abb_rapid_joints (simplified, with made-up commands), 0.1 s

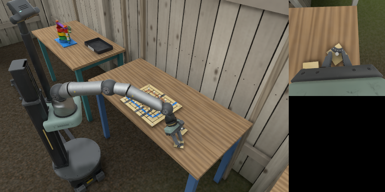R joints 28 68 -14 39 -1 47 -150, 703 -487 813, 25 -43 -87, -87 -50 0, 31. Torso joints 413. Base. Camera 295 -1167 1809, 21 74 -64, 96 -28 0
MoveAbsJ [28.3,68.3,-14.1,38.7,-1.4,47.1,-149.7], v10, fine, tool0;
g_MoveTo 30.9;
Set_torso [413.4];
Set_base [0.0,0.0,0.0];

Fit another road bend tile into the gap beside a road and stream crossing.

MoveAbsJ [28.4,68.7,-14.0,38.2,-1.4,47.0,-149.7], v30, fine, tool0;
Set_base [-0.1,0.2,0.0];
